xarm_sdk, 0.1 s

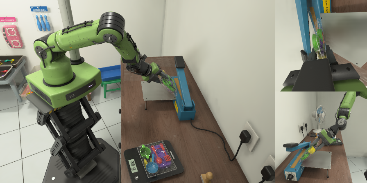R 345 414 154, 32 72 -62, -48 -44 -76, 33. Camera 826 -354 759, -52 60 -61, 76 66 0
arm.set_servo_cartesian([344.5, 414.2, 154.3, -128.9, 11.7, -33.4])
arm.set_gripper_position(298)

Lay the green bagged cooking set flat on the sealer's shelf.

arm.set_servo_cartesian([345.3, 412.2, 146.8, -128.8, 11.6, -33.4])
arm.set_gripper_position(542)
